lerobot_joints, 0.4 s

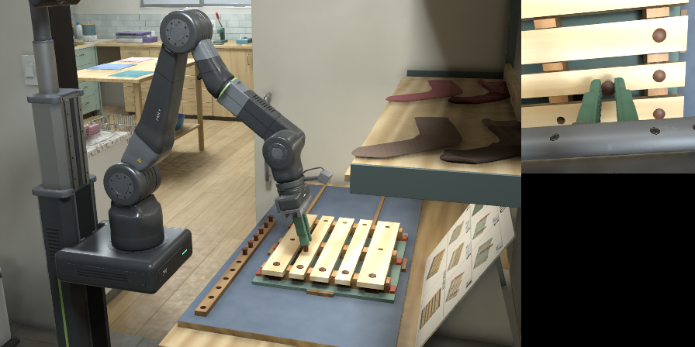R joints 3 32 95 1 39 -3, 556 -87 95, 25 0 -97, 0 -100 0, 15. Torso joints 444. Base. Camera 858 -1387 685, -29 91 -30, 96 30 -2
{"j1.pos": 2.8, "j2.pos": 31.7, "j3.pos": 94.7, "j4.pos": 0.9, "j5.pos": 39.0, "j6.pos": -3.1, "grip.pos": 13, "t1.pos": 444.5, "forward.pos": 0.0, "left.pos": 0.0, "turn_left.pos": 0.0}

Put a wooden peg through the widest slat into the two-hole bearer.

{"j1.pos": -2.0, "j2.pos": 40.3, "j3.pos": 80.0, "j4.pos": -0.8, "j5.pos": 44.9, "j6.pos": 2.6, "grip.pos": 0, "t1.pos": 444.5, "forward.pos": 0.0, "left.pos": 0.0, "turn_left.pos": 0.0}
